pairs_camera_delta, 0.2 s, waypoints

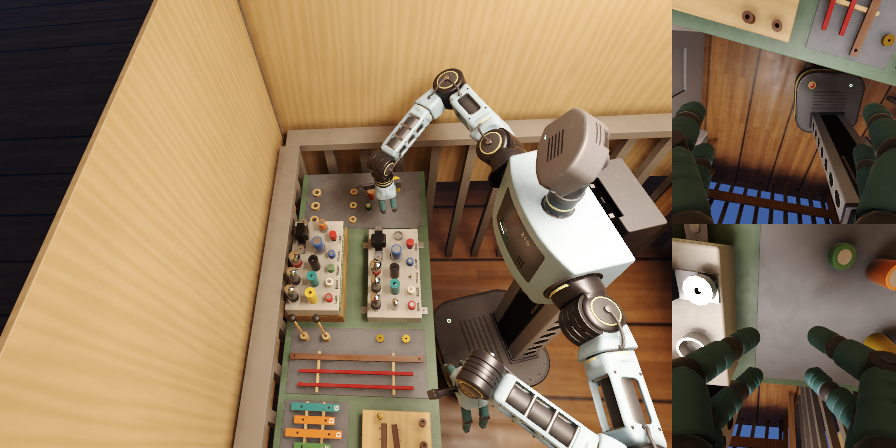R 180 -69 1480, 19 51 84, -7 -85 53, 34, tips 18 -25 131, 19 25 131, -19 25 131, -19 -25 131. L 290 387 969, 12 51 85, -19 -83 53, 112, tips 19 66 131, 19 -66 131, -19 -66 131, -19 66 131. Base. Camera 2176, -12 -51 -85

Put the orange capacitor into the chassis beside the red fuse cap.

R: position x=-25 y=-52 z=+54 rotation rx=-0.1 ry=-2.7 rz=+1.6 grip=+1 thumb thumb_x=+0 thumb_y=+0 thumb_z=+0 index index_x=+0 index_y=+0 index_z=+0 middle middle_x=+0 middle_y=+0 middle_z=+0 ring ring_x=+0 ring_y=+0 ring_z=-1 | L: position x=+0 y=+0 z=+0 rotation rx=-0.1 ry=+0.0 rz=+0.0 | base forward=+0 left=+0 turn_left=+0.0
